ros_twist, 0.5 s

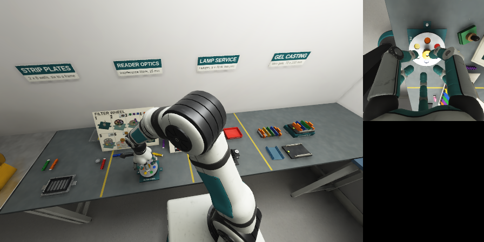R 397 335 976, 0 0 -100, 60 -80 0, 48, tips 0 -32 147, 31 -10 147, 19 26 147, -19 26 146, -31 -9 146. Base. Head -8 45. Camera 23 178 1686, 70 -10 -71, -14 -99 0

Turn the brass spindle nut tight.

twist: {linear: {x: -0.093, y: -0.001, z: 0.142}, angular: {x: 0.00, y: 0.00, z: 0.00}}
gripper: {position: 0.048}
thumb: {thumb_x: 0.000, thumb_y: 0.000, thumb_z: 0.000}
index: {index_x: 0.000, index_y: 0.000, index_z: 0.000}
middle: {middle_x: 0.000, middle_y: 0.000, middle_z: 0.000}
ring: {ring_x: 0.000, ring_y: 0.000, ring_z: 0.000}
little: {little_x: 0.000, little_y: 0.000, little_z: 0.000}
cmd_vel: {linear: {x: 0.000, y: 0.000}, angular: {z: 0.000}}
head: {pan: 0.00, tilt: 0.00}
